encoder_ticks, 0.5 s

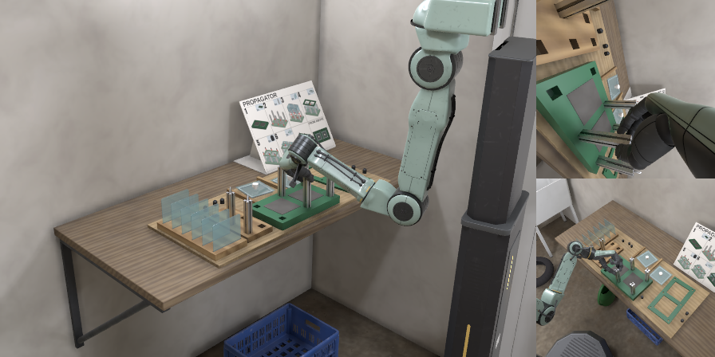R joints -4 0 116 -48 -84 -4, 516 -153 1011, -19 -68 -71, 96 -28 0, 15, tips 19 38 148, 31 71 150, 8 72 150, -14 51 67. Torso joints 770. Base. Camera -383 1640 1913, 46 -79 -41, -86 -50 0
2006,2042,3363,1506,1090,1999,15,19,38,148,31,71,150,8,72,150,-14,51,67,770,0,0,2048

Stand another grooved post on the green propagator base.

2011,2029,3352,1510,1115,2023,17,19,36,149,31,73,150,8,73,150,-14,51,68,770,0,0,2048
